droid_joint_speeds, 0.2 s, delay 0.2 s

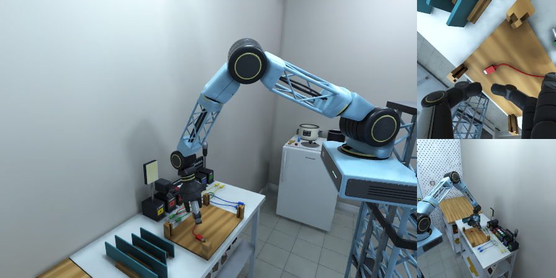R joints -24 61 -22 97 40 47 39, 661 131 99, -26 11 -96, 44 -87 -22, 16, tips 0 -21 158, 30 121 160, 0 19 160, -30 125 157. Torso joints 756. Camera 382 921 710, 27 -92 -28, -96 -29 1

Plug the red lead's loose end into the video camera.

[-0.06, 0.15, -0.15, -0.15, 0.11, 0.27, 0.67, 0.89, 0.000, 0.000, 0.000, 0.000, 0.000, 0.000, 0.000, 0.000, 0.000, 0.000, 0.000, 0.000, 0.000]
